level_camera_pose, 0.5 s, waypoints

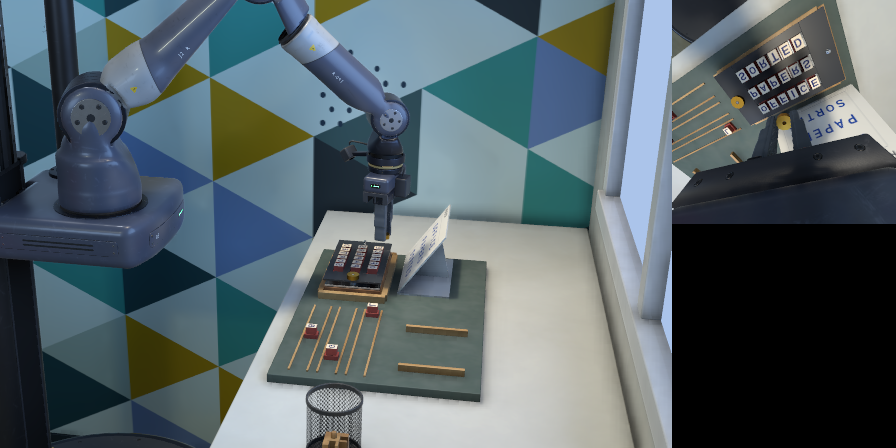R 98 666 1709, 0 100 0, 35 1 94, 20. Base. Camera 785, 1 36 93, 100 -2 0
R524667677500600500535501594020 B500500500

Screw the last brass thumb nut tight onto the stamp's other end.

R517667704499600500491500600011
